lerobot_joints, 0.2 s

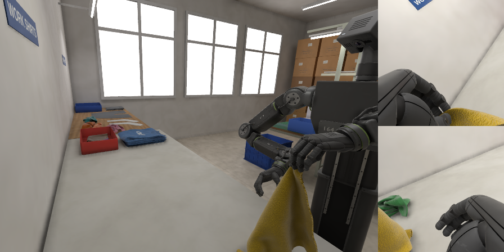R joints -4 51 -58 137 -44 -74 153, 368 -147 122, 67 52 -53, 61 -79 0, 42, tips 13 12 104, 18 67 105, 3 67 105, -11 67 102, -23 69 92. L joints 121 27 -129 124 13 -35 111, 497 -31 313, 33 -30 -90, -66 61 -44, 1, tips 13 -38 101, 18 -51 105, 3 -52 105, -11 -46 102, -23 -47 92. Torso joints 792. Base. Camera 981 114 514, -63 -74 -24, -77 64 3
{"right_j1.pos": -4.5, "right_j2.pos": 50.7, "right_j3.pos": -58.1, "right_j4.pos": 136.7, "right_j5.pos": -44.2, "right_j6.pos": -73.8, "right_j7.pos": 152.9, "right_grip.pos": 52, "right_thumb_x.pos": 12.8, "right_thumb_y.pos": 12.1, "right_thumb_z.pos": 104.1, "right_index_x.pos": 17.7, "right_index_y.pos": 66.5, "right_index_z.pos": 105.4, "right_middle_x.pos": 3.1, "right_middle_y.pos": 66.5, "right_middle_z.pos": 105.5, "right_ring_x.pos": -10.5, "right_ring_y.pos": 66.8, "right_ring_z.pos": 102.3, "right_little_x.pos": -22.9, "right_little_y.pos": 68.5, "right_little_z.pos": 91.8, "left_j1.pos": 121.4, "left_j2.pos": 27.2, "left_j3.pos": -129.1, "left_j4.pos": 123.5, "left_j5.pos": 13.3, "left_j6.pos": -35.4, "left_j7.pos": 110.5, "left_grip.pos": 2, "left_thumb_x.pos": 13.1, "left_thumb_y.pos": -37.7, "left_thumb_z.pos": 101.4, "left_index_x.pos": 17.7, "left_index_y.pos": -51.3, "left_index_z.pos": 105.0, "left_middle_x.pos": 3.3, "left_middle_y.pos": -51.9, "left_middle_z.pos": 105.3, "left_ring_x.pos": -10.5, "left_ring_y.pos": -45.7, "left_ring_z.pos": 102.0, "left_little_x.pos": -23.3, "left_little_y.pos": -47.0, "left_little_z.pos": 91.7, "t1.pos": 792.2, "forward.pos": 0.0, "left.pos": 0.0, "turn_left.pos": 0.0}

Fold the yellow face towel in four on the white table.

{"right_j1.pos": -4.5, "right_j2.pos": 50.7, "right_j3.pos": -58.1, "right_j4.pos": 136.7, "right_j5.pos": -44.3, "right_j6.pos": -73.8, "right_j7.pos": 152.9, "right_grip.pos": 52, "right_thumb_x.pos": 13.1, "right_thumb_y.pos": 12.7, "right_thumb_z.pos": 104.7, "right_index_x.pos": 17.8, "right_index_y.pos": 66.7, "right_index_z.pos": 105.4, "right_middle_x.pos": 3.2, "right_middle_y.pos": 66.3, "right_middle_z.pos": 105.4, "right_ring_x.pos": -10.5, "right_ring_y.pos": 66.7, "right_ring_z.pos": 102.3, "right_little_x.pos": -22.9, "right_little_y.pos": 68.2, "right_little_z.pos": 91.8, "left_j1.pos": 121.4, "left_j2.pos": 27.2, "left_j3.pos": -129.0, "left_j4.pos": 123.6, "left_j5.pos": 13.3, "left_j6.pos": -35.5, "left_j7.pos": 110.5, "left_grip.pos": 0, "left_thumb_x.pos": 14.6, "left_thumb_y.pos": -48.4, "left_thumb_z.pos": 96.6, "left_index_x.pos": 17.1, "left_index_y.pos": -40.5, "left_index_z.pos": 101.1, "left_middle_x.pos": 3.8, "left_middle_y.pos": -46.7, "left_middle_z.pos": 103.2, "left_ring_x.pos": -10.5, "left_ring_y.pos": -46.2, "left_ring_z.pos": 102.0, "left_little_x.pos": -23.3, "left_little_y.pos": -47.5, "left_little_z.pos": 91.7, "t1.pos": 792.2, "forward.pos": 0.0, "left.pos": 0.0, "turn_left.pos": 0.0}
